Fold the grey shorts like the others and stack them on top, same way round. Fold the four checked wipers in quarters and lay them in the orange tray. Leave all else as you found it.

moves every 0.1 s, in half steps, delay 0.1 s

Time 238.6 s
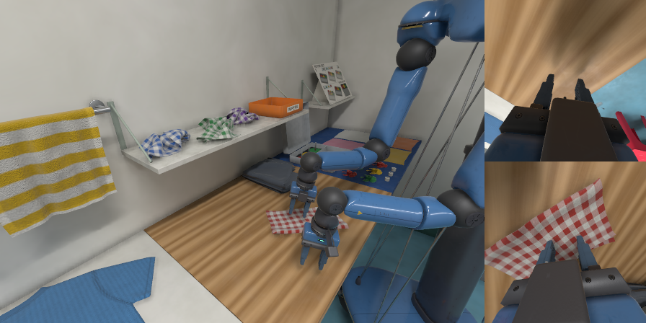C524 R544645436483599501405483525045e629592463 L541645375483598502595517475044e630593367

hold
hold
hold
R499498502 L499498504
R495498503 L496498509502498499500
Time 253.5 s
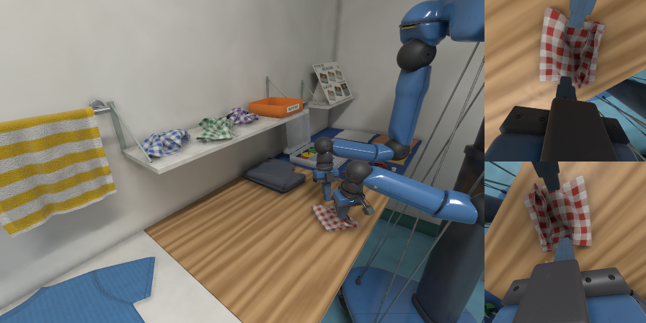C524 R578642451506596471401502487000e655595473 L582642425499596529599497513000e650595365

R494544502500498500500 L495544497
R502540499 L502540499
R502532499 L502530499
R500522500 L500520500
R500512500 L500514500500498500500
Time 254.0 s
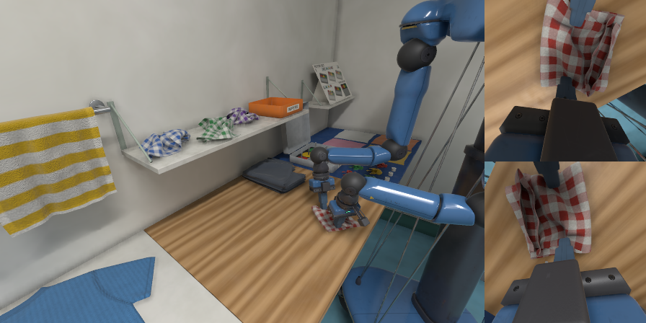C524 R576652452507596471401503486000e652595473 L580652424499596529599497513000e649595366

R500504500
hold
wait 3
R500502500
L500502500
R500504500
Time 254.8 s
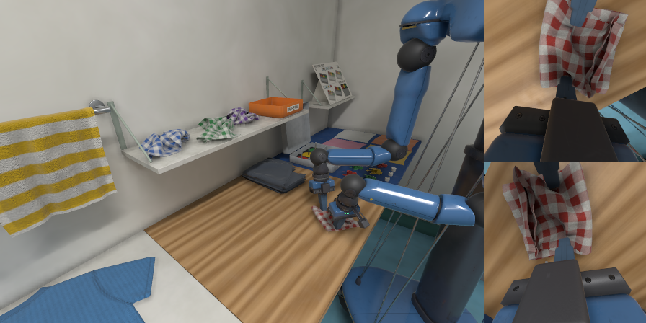C524 R576653452506596471401503486000e652595473 L580653424499596529599497514000e649595366

hold
L500502500
hold
hold
hold
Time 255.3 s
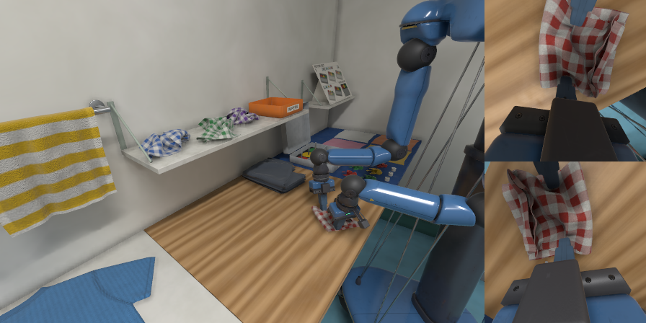C524 R576653452506596471401502486000e652595473 L580654424499596529599497514000e649595366

R500502500500500500511 L500502500500500500511
hold
hold
hold
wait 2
R500502500
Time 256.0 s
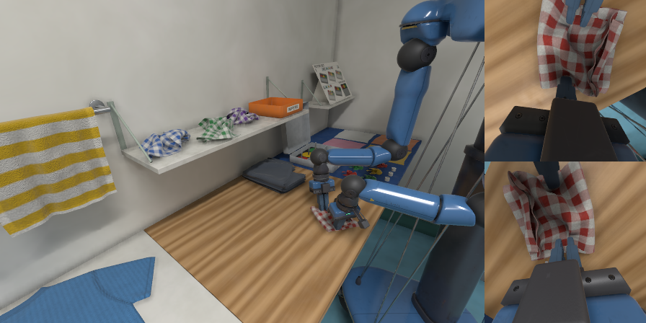C524 R576653452506596471401502486011e652595473 L580654424498596529599497514003e649595365

hold
R502504501500500500512 L502500501500500500512
R507504502 L507500502
R513502501500500500523 L511502501500500500511
R515502502 L513502501
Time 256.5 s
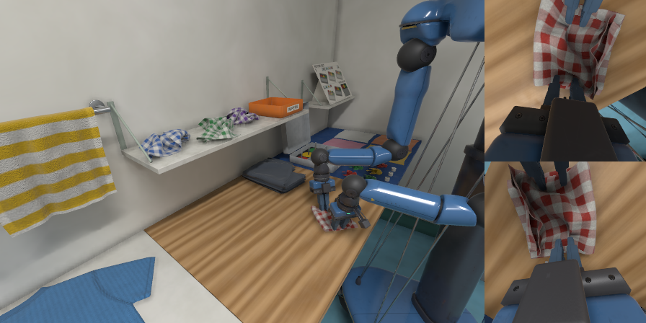C524 R577653452506596471401502486011e653595473 L581654425498596529599497514029e650595365

R515504502499500498532 L513502501500500500512
R513504501 L513502503
R511504501500500500514 L511502503500500500511
R513504503 L511502501
R513504503499500498512 L511504501500500500512
